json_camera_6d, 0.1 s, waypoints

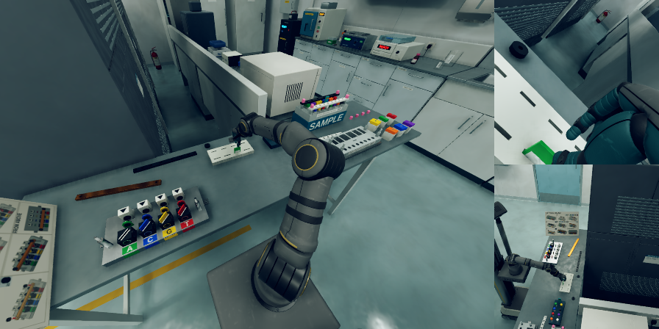R -50 -104 804, -4 64 77, -42 -71 57, 7, tips 13 25 105, 13 53 105, 6 37 62. Base. Camera 584, 0 -70 -72
{"arm": {"position": [-0.050, -0.104, 0.804], "rotation": [-0.906, 0.305, -0.295, -0.423, -0.708, 0.565], "gripper": 0.007, "thumb": [0.013, 0.025, 0.105], "index": [0.013, 0.053, 0.105], "middle": [0.006, 0.037, 0.062]}, "base": [0.000, 0.000, 0.000]}

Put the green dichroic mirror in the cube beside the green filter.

{"arm": {"position": [-0.050, -0.089, 0.821], "rotation": [-0.902, 0.312, -0.298, -0.430, -0.709, 0.558], "gripper": 0.000, "thumb": [0.013, 0.031, 0.105], "index": [0.013, 0.048, 0.105], "middle": [0.006, 0.036, 0.062]}, "base": [0.000, -0.001, 0.000]}
